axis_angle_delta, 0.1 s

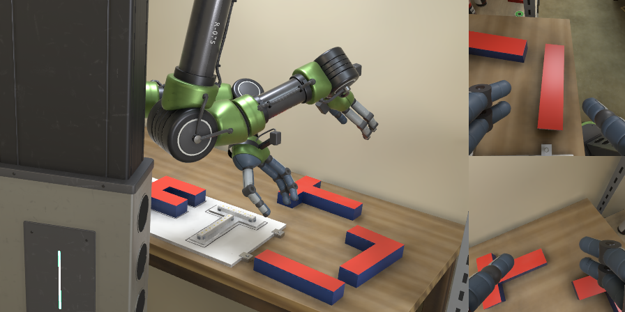R 400 -471 261, 50 -50 -71, -70 -71 0, 65, tips 0 -42 146, 12 40 147, -12 40 147. L 171 -328 152, -32 -60 -73, -88 47 0, 72, tips 0 45 146, 12 -44 147, -12 -44 147. Base. Camera -1189 -411 796, 92 12 -38, 16 -98 7

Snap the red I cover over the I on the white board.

right position: 0.0 0.0 0.0; rotation: -0.98 0.18 -0.11 0.1; gripper: 6.6; thumb: 0.0 0.0 0.0; index: 0.0 0.0 0.0; middle: 0.0 0.0 0.0
left position: 0.0 0.0 0.0; rotation: -1.00 0.04 -0.06 0.1; gripper: 7.2; thumb: 0.0 0.0 0.0; index: 0.0 0.0 0.0; middle: 0.0 -0.1 0.1
base: -2.5 -3.1 0.0
